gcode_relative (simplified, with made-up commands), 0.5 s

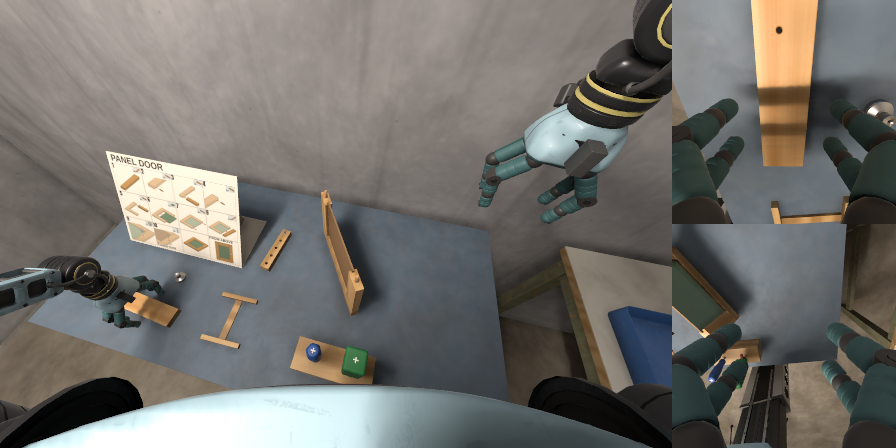R 359 -267 449, 0 0 -100, -34 -94 0, 68, tips 19 -42 131, 19 42 131, -19 42 131, -19 -42 131. L 320 527 53, 1 0 -100, 94 -33 0, 73, tips 19 45 131, 19 -45 131, -19 -44 131, -19 44 131. Base. Head 0 55. Camera 124 1 720, 57 0 -82, 0 -100 0

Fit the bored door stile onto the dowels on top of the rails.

T1 G91 G1 X0.0 Y0.0 Z0.0 A0.0 B0.0 C0.0 S68.3
T2 G91 G1 X-0.4 Y0.2 Z-18.4 A0.0 B0.0 C0.0 S63.6
T2 M100 (thumb) 0.0 -5.2 0.2
T2 M100 (index) 0.0 5.2 -0.5
T2 M100 (middle) 0.0 5.3 0.0
T2 M100 (ring) 0.0 -4.3 0.0
